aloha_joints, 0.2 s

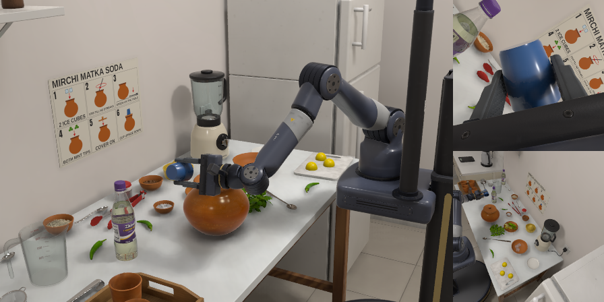R joints -68 64 63 -108 66 57, 495 552 254, 99 13 -2, 6 -27 96, 53. Torso joints 543. Base. Camera -329 1737 817, 46 -82 -33, -87 -48 -3
[-1.182, 1.110, 1.108, -1.889, 1.148, 0.996, 0.48, 0.543, 0.000, 0.000, 0.000]

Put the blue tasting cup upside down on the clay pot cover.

[-1.186, 1.078, 1.147, -1.825, 1.248, 1.268, 0.45, 0.543, 0.000, 0.000, 0.000]
